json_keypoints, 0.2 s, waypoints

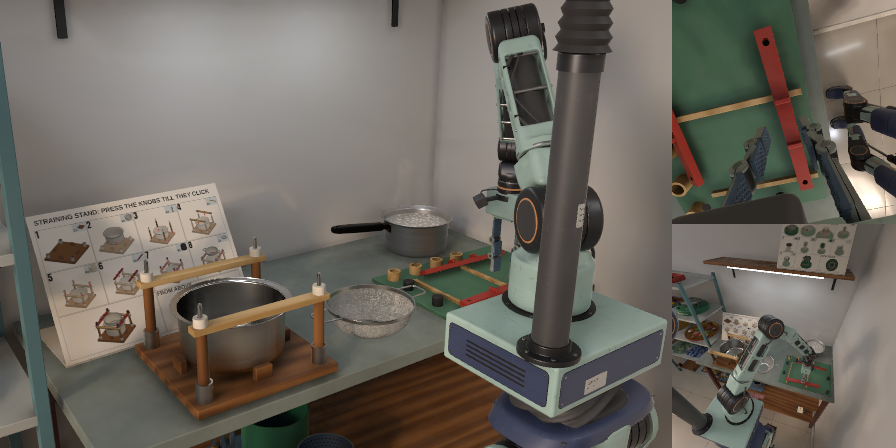R 387 -305 933, 0 0 -100, -100 -3 0, 42. Base. Camera -652 916 1551, 77 -55 -32, -58 -82 1
{"arm": {"points": [387.3, -304.9, 1053.0, 418.5, -304.1, 933.0, 356.5, -305.9, 932.9]}, "base": [0.0, 0.0, 0.000]}

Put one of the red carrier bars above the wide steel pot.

{"arm": {"points": [386.4, -303.7, 1049.5, 417.6, -302.9, 929.6, 355.6, -304.8, 929.4]}, "base": [0.0, -0.2, 0.000]}
